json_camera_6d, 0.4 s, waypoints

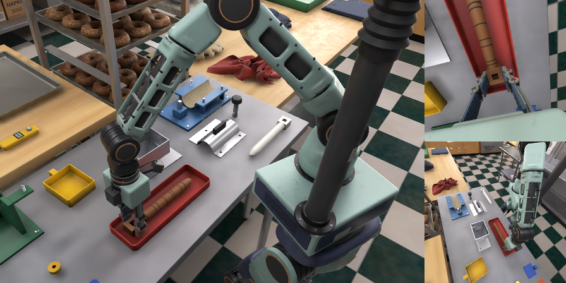R -203 211 946, -5 75 66, 77 45 -45, 35. Base. Camera 822, 5 -75 -66
{"arm": {"position": [-0.203, 0.211, 0.946], "rotation": [0.636, -0.491, 0.596, 0.771, 0.450, -0.451], "gripper": 0.035}, "base": [0.000, 0.000, 0.000]}

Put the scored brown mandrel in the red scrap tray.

{"arm": {"position": [-0.203, 0.212, 0.948], "rotation": [0.635, -0.489, 0.598, 0.771, 0.444, -0.456], "gripper": 0.047}, "base": [0.000, 0.000, 0.000]}
